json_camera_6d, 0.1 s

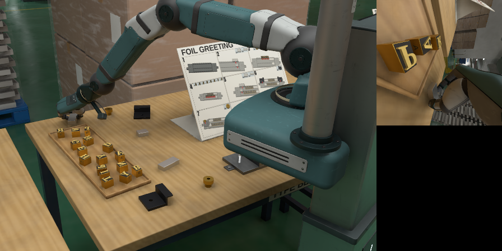R -399 -30 1402, -14 37 92, -98 8 -18, 13, tips 15 26 125, 15 64 125, 6 44 71. Base. Camera 1450, 1 -90 -43
{"arm": {"position": [-0.399, -0.030, 1.402], "rotation": [0.138, 0.925, -0.353, -0.980, 0.075, -0.184], "gripper": 0.013, "thumb": [0.015, 0.026, 0.125], "index": [0.015, 0.064, 0.125], "middle": [0.006, 0.044, 0.071]}, "base": [0.000, 0.000, 0.000]}

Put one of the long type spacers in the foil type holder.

{"arm": {"position": [-0.399, -0.031, 1.401], "rotation": [0.138, 0.925, -0.355, -0.980, 0.075, -0.185], "gripper": 0.000, "thumb": [0.015, 0.032, 0.123], "index": [0.016, 0.060, 0.124], "middle": [0.006, 0.044, 0.068]}, "base": [0.000, 0.000, 0.000]}
